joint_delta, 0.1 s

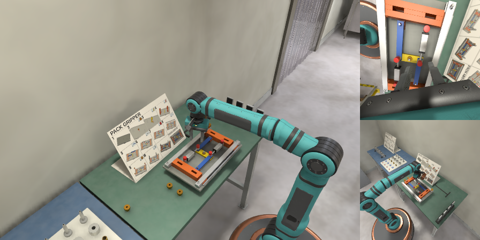R joints -2 -8 101 0 86 69, 578 15 171, 0 0 -100, 92 39 0, 43. Base. Camera -21 850 1130, 50 -59 -63, -77 -63 -2

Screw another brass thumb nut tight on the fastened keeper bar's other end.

R436489511504503283500 B500500500
